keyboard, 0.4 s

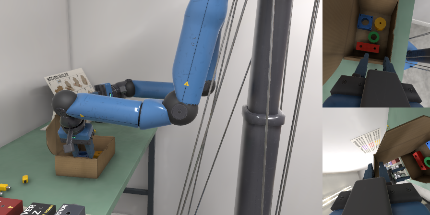R -289 260 1094, -70 13 -70, 21 98 -3, 19. L -248 389 911, 6 87 50, 99 1 -13, 44. Base. Camera 478, 1 24 97, 100 -3 0

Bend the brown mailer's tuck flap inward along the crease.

R> d1 r15 w8 k3 l22 z26
